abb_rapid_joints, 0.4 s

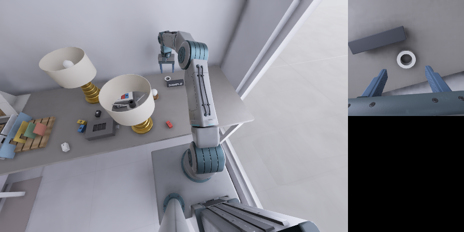R joints 7 56 20 56 -18 70 24, 732 24 85, 0 -1 -100, 22 98 -1, 74. Torso joints 481. Base. Head -12 59. Camera -10 135 657, 51 -11 -85, -21 -98 0
MoveAbsJ [6.8,56.1,19.9,56.2,-18.0,70.4,23.7], vmax, fine, tool0;
g_MoveTo 74.2;
Set_torso [481.1];
Set_base [0.0,0.0,0.0];
Set_head [-12.4,58.7];

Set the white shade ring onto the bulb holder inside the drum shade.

MoveAbsJ [7.5,58.7,20.7,59.9,-20.1,64.8,25.3], vmax, fine, tool0;
Set_base [0.1,0.0,0.0];
Set_head [-12.5,58.5];
